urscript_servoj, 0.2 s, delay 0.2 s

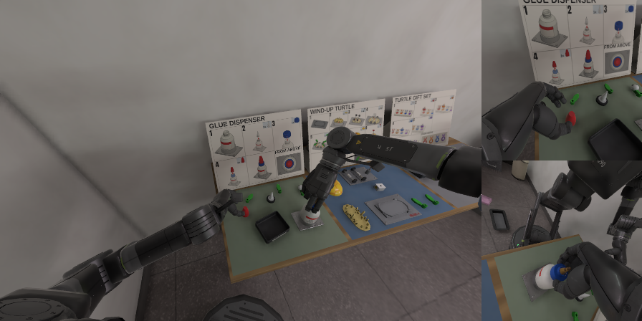R joints 100 29 -114 73 -44 88 62, 456 -154 103, 0 1 -100, -89 46 0, 30, tips 14 25 124, 23 71 125, 6 70 124, -9 40 59, -21 39 54. L joints 21 35 -45 134 2 -84 99, 415 99 65, 29 -50 -82, -86 -51 0, 39, tips 15 -20 124, 24 -74 126, 6 -73 125, -10 -41 66, -22 -39 60. Torso joints 265. Base. Camera 108 18 581, 72 17 -68, 22 -98 -1
servoj([1.7486, 0.5024, -1.9893, 1.2760, -0.7630, 1.5274, 1.0861]) # right
rq_move(175) # right
set_thumb([0.014, 0.025, 0.124]) # right
set_index([0.023, 0.071, 0.125]) # right
set_middle([0.006, 0.070, 0.124]) # right
set_ring([-0.009, 0.040, 0.059]) # right
set_little([-0.021, 0.039, 0.054]) # right
servoj([0.3621, 0.6127, -0.7789, 2.3417, 0.0283, -1.4622, 1.7361]) # left
rq_move(153) # left
set_thumb([0.015, -0.020, 0.124]) # left
set_index([0.024, -0.074, 0.126]) # left
set_middle([0.006, -0.073, 0.125]) # left
set_ring([-0.010, -0.041, 0.066]) # left
set_little([-0.022, -0.039, 0.060]) # left
set_torso([0.265])
set_base([0.000, 0.000, 0.0000])

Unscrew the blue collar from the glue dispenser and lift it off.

servoj([1.7608, 0.3101, -2.0012, 1.2816, -1.0790, 1.8253, 0.4091]) # right
rq_move(214) # right
set_thumb([0.018, 0.055, 0.114]) # right
set_index([0.022, 0.055, 0.121]) # right
set_middle([0.006, 0.057, 0.120]) # right
set_ring([-0.009, 0.040, 0.058]) # right
set_little([-0.021, 0.040, 0.052]) # right
servoj([0.3617, 0.6129, -0.7791, 2.3425, 0.0279, -1.4624, 1.7362]) # left
rq_move(151) # left
set_middle([0.006, -0.074, 0.125]) # left
set_little([-0.021, -0.039, 0.060]) # left
